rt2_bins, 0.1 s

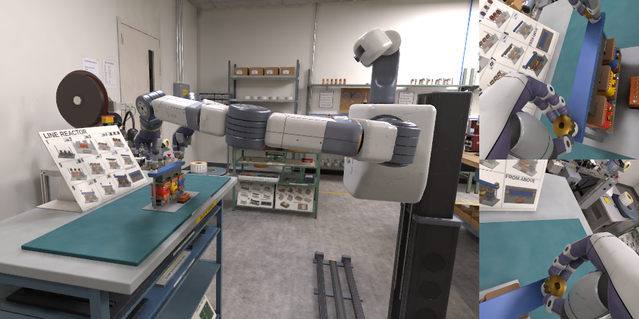R 748 -118 1027, 0 -1 -100, 66 -75 1, 22, tips 16 29 124, 24 65 125, 7 66 125, -10 43 56, -22 42 51. L 750 94 1028, 0 0 -100, -61 79 0, 21, tips 15 -30 124, 24 -66 125, 5 -66 125, -10 -43 56, -22 -42 51. Base. Camera 277 977 1223, 20 -96 -18, -98 -21 2

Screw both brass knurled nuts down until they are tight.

0 128 128 128 128 128 141 186 128 126 128 128 130 128 128 130 128 128 128 128 128 128 128 128 128 128 128 128 141 187 128 130 128 128 126 128 128 126 128 128 128 128 128 128 128 128 128 128
